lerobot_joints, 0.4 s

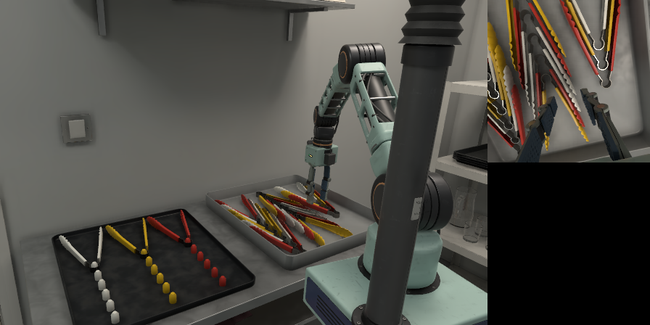R joints 14 46 -6 81 6 53 -32, 585 -177 102, 0 0 -100, 18 -98 0, 50. Torso joints 425. Base. Camera -447 525 614, 88 -36 -31, -37 -93 3
{"j1.pos": 14.0, "j2.pos": 46.0, "j3.pos": -6.0, "j4.pos": 81.2, "j5.pos": 5.8, "j6.pos": 52.9, "j7.pos": -32.2, "grip.pos": 36, "t1.pos": 424.6, "forward.pos": 0.0, "left.pos": 0.0, "turn_left.pos": 0.0}

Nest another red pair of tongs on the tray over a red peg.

{"j1.pos": 21.6, "j2.pos": 51.9, "j3.pos": -5.8, "j4.pos": 72.3, "j5.pos": 5.6, "j6.pos": 55.6, "j7.pos": -39.1, "grip.pos": 36, "t1.pos": 424.7, "forward.pos": -0.1, "left.pos": 0.0, "turn_left.pos": 0.0}
